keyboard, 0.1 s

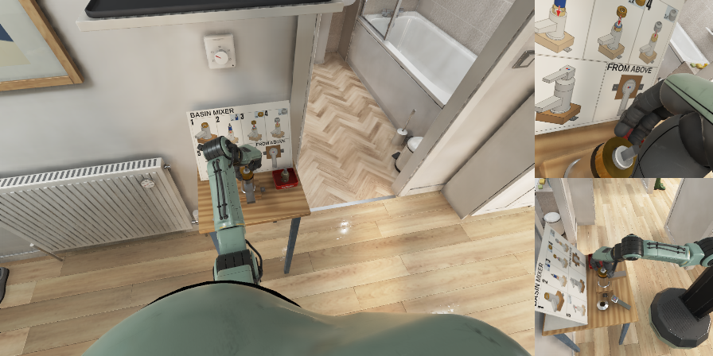R -81 763 615, 1 100 0, 60 0 80, 54, tips 19 20 149, 31 92 150, 8 92 150, -13 48 76. Camera 1758, 0 80 61, 100 0 0

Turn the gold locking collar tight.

> a1 s1 q7 ring 0 0 1
